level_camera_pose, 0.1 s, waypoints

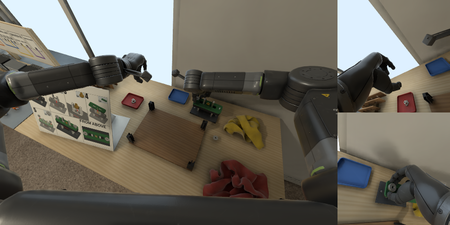R 149 529 451, 0 100 0, 66 0 75, 26, tips 14 26 124, 24 67 126, 6 67 126, -10 40 63, -21 38 57. L -111 373 450, 8 93 35, -24 36 -90, 26, tips 15 -18 125, 15 -75 126, 6 -43 74, -10 -40 66, -21 -39 60. Base. Head 2 55. Camera 625, 0 83 56, 100 0 0
R537632363500600500566500575026t500500500i500500500m500500500r500500500l500500500 L472593362508593535476536410026t500500500i500500500m500500500r500500500l500500500 B500500500 E500500

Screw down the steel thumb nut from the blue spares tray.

R537632363500600500524500597005t501505500i500494500m500493500r500500503l500500502 Lm500500499r500500499 E499498
